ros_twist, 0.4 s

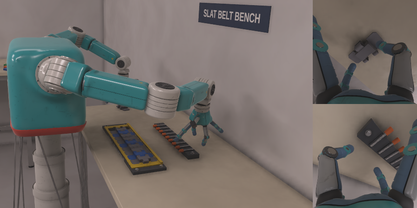R 545 -236 70, 7 17 -98, -1 99 17, 62, tips 0 -37 123, 96 0 109, 0 38 123, -97 0 108. L 422 424 38, 0 0 -100, 22 -98 0, 62, tips 0 38 123, 96 0 108, 0 -37 123, -97 0 108. Base. Camera -67 -1377 586, 34 90 -29, 94 -35 3

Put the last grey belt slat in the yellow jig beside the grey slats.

right_twist: {linear: {x: 0.000, y: 0.000, z: 0.000}, angular: {x: 0.00, y: 0.00, z: 0.00}}
right_gripper: {position: 0.062}
right_thumb: {thumb_x: 0.000, thumb_y: 0.000, thumb_z: 0.000}
right_index: {index_x: 0.000, index_y: 0.000, index_z: 0.000}
right_middle: {middle_x: 0.000, middle_y: 0.000, middle_z: 0.000}
right_ring: {ring_x: 0.000, ring_y: 0.000, ring_z: 0.000}
left_twist: {linear: {x: -0.003, y: 0.001, z: -0.042}, angular: {x: 0.00, y: 0.00, z: 0.00}}
left_gripper: {position: 0.052}
left_thumb: {thumb_x: 0.000, thumb_y: -0.010, thumb_z: 0.001}
left_index: {index_x: 0.000, index_y: 0.000, index_z: 0.000}
left_middle: {middle_x: 0.000, middle_y: 0.013, middle_z: 0.000}
left_ring: {ring_x: 0.000, ring_y: 0.000, ring_z: 0.000}
cmd_vel: {linear: {x: 0.000, y: 0.000}, angular: {z: 0.000}}
